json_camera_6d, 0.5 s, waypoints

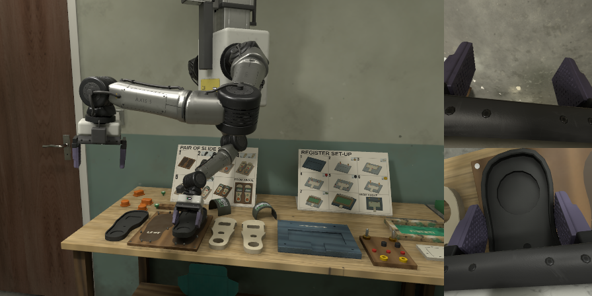R -134 282 1250, -14 86 -50, -98 -5 19, 78. L -303 34 825, -9 97 23, 96 3 27, 94. Base. Camera 576, 1 -98 -19
{"right": {"position": [-0.134, 0.282, 1.250], "rotation": [-0.139, -0.513, -0.847, -0.981, -0.048, 0.190], "gripper": 0.078}, "left": {"position": [-0.303, 0.034, 0.825], "rotation": [-0.250, -0.249, 0.936, 0.964, 0.028, 0.265], "gripper": 0.094}, "base": [0.000, 0.000, 0.000]}

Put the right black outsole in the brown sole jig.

{"right": {"position": [-0.135, 0.307, 1.254], "rotation": [-0.139, -0.512, -0.848, -0.981, -0.048, 0.190], "gripper": 0.069}, "left": {"position": [-0.303, 0.034, 0.825], "rotation": [-0.250, -0.249, 0.936, 0.964, 0.028, 0.265], "gripper": 0.094}, "base": [0.000, 0.000, 0.000]}
